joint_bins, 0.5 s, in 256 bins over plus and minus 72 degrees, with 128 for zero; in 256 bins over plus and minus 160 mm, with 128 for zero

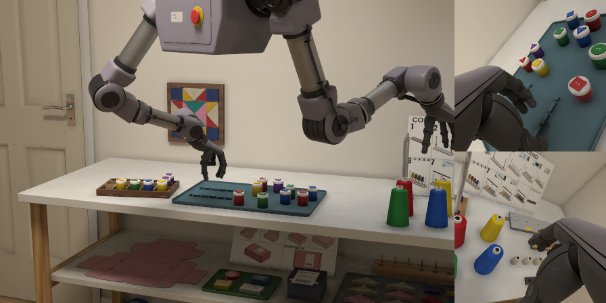R joints 18 -1 95 -1 -76 0, 576 -267 262, 0 0 -100, 100 0 0, 96, tips 15 -12 123, 26 105 124, 5 106 125, -16 106 122, -40 102 103. L joints -35 25 106 9 -34 21, 286 400 96, 0 0 -100, -100 -8 0, 44, tips 15 -17 124, 23 -77 126, 5 -76 125, -11 -40 66, -27 -38 59. Torso joints 738. Base. Camera -960 -1298 610, 60 78 -20, 79 -61 0

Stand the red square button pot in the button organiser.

128 128 128 128 128 128 255 128 128 128 128 128 128 128 128 128 128 128 128 128 128 128 144 112 129 151 110 72 118 128 128 128 128 128 128 128 128 128 128 128 128 128 128 128 128 128 128 128
